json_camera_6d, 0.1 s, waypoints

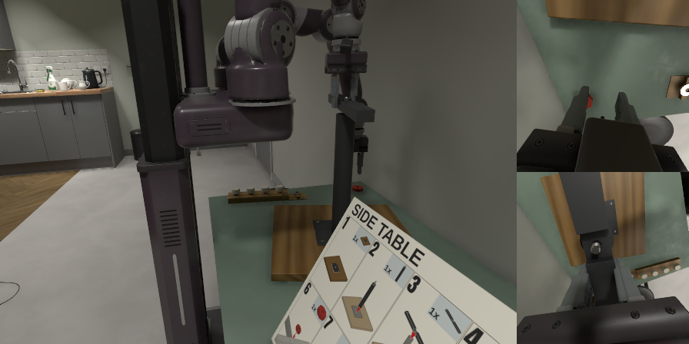R 220 -180 825, 3 95 31, -100 0 7, 34. L 335 -7 1143, 4 95 31, -98 -2 19, 42. Base. Camera 478, -4 -95 -32
{"right": {"position": [0.220, -0.180, 0.825], "rotation": [-0.064, 0.310, -0.949, -0.998, 0.004, 0.069], "gripper": 0.034}, "left": {"position": [0.335, -0.007, 1.143], "rotation": [-0.185, 0.315, -0.931, -0.982, -0.018, 0.189], "gripper": 0.042}, "base": [0.000, 0.000, 0.000]}

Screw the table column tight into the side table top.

{"right": {"position": [0.220, -0.173, 0.827], "rotation": [-0.072, 0.302, -0.951, -0.997, 0.002, 0.076], "gripper": 0.024}, "left": {"position": [0.335, -0.007, 1.143], "rotation": [-0.200, 0.314, -0.928, -0.979, -0.021, 0.204], "gripper": 0.042}, "base": [0.000, 0.000, 0.000]}
